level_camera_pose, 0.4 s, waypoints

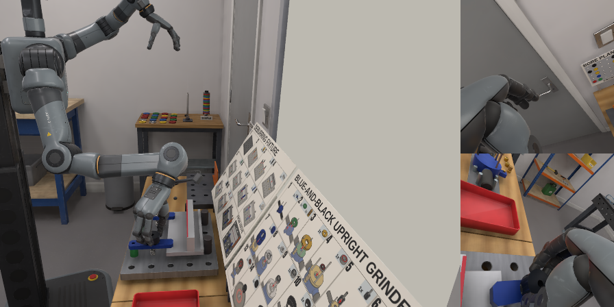R -185 502 756, -2 100 -2, -48 -2 -88, 29, tips 18 24 123, 26 69 125, 6 71 125, -14 43 56. L -279 28 1433, 0 100 0, -91 0 -42, 96, tips 17 13 122, 29 -106 123, 6 -107 125, -18 -107 121. Base. Camera 1412, 1 32 95, 100 -4 0
R454625439498600498452498412029t500500500i500500500m500500500r500500500 L430507608500600500409500458096t500500500i500500500m500500500r500500500 B500500500

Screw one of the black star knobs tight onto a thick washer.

R453625439498600498468497405034t500497500i500503500m500503500
